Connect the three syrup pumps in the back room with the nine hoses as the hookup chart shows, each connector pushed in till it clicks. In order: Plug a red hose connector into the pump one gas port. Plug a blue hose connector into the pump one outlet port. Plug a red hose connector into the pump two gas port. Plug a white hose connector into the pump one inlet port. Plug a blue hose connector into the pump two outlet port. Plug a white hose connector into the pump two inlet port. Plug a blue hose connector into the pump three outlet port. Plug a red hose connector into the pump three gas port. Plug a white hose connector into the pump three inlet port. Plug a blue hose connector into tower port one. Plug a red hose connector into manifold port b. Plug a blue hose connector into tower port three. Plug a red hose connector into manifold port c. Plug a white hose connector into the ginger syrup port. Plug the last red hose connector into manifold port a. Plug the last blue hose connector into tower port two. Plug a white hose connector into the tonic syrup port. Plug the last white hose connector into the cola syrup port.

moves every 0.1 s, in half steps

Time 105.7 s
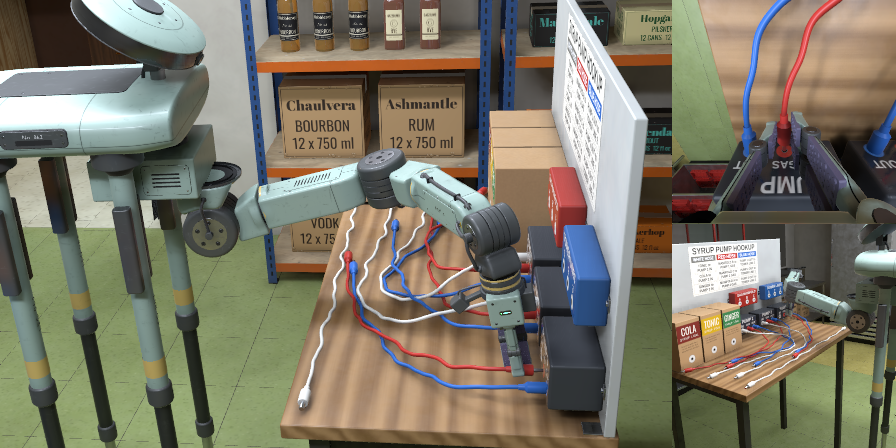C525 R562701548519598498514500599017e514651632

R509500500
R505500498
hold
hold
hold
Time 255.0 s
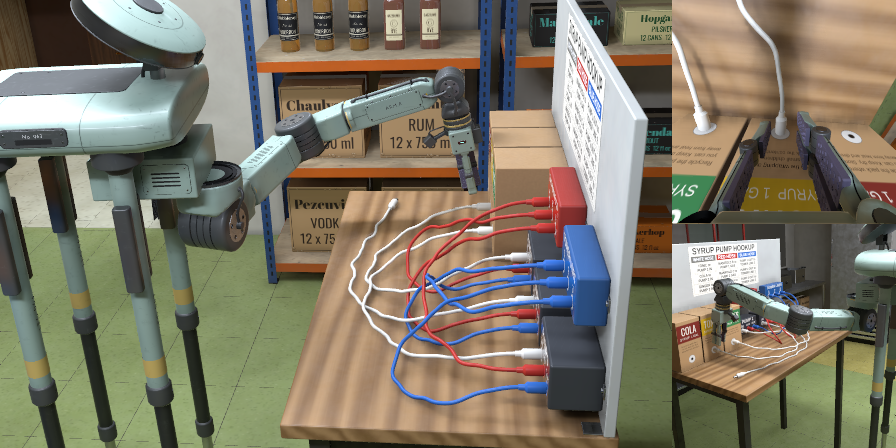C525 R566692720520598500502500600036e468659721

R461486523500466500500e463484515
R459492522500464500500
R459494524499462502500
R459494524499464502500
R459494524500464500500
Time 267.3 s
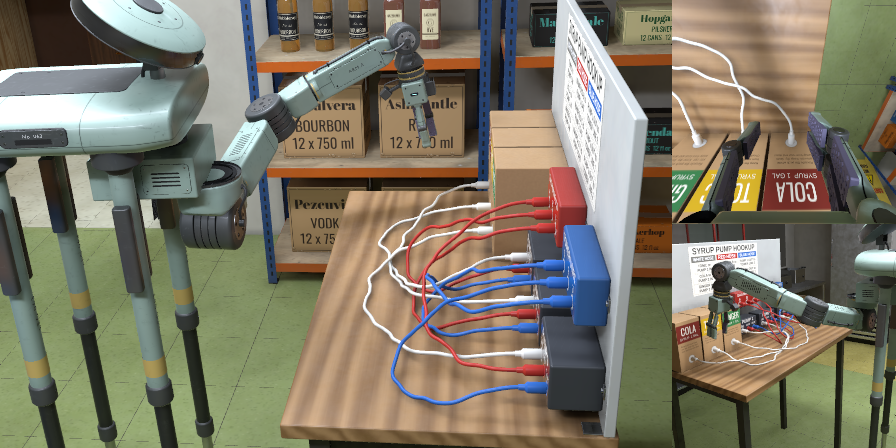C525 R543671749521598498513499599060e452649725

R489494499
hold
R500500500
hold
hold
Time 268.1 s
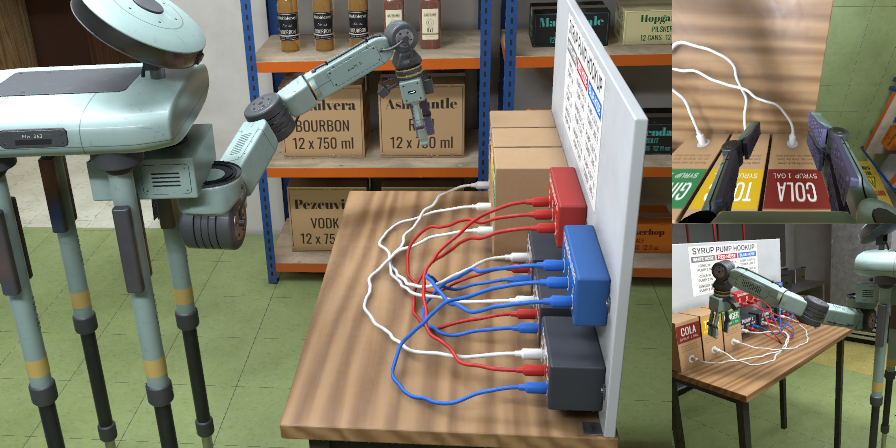C525 R542671749521598497513500599060e451649725

done
